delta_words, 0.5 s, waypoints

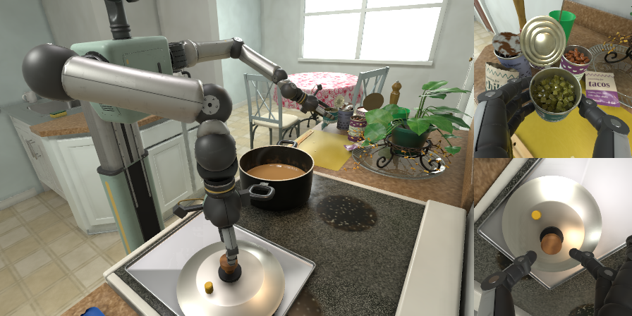R -50 438 438, 1 100 0, -27 0 96, 50, tips 0 -34 145, 23 102 129, 0 33 147, -23 101 131. L 416 434 1260, 83 55 3, 3 0 -100, 62, tips 0 42 145, 23 -36 147, 0 -38 147, -23 -34 147. Base. Camera 550, -3 45 89, 100 6 0

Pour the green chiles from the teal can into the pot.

R right 1 down 1 near 1 tipaway 0 open 1t500500500m500500500r500502498 L left 80 up 45 near 86 cw 6 close 15t500490499i500505499m500504499r500506499 B500500500
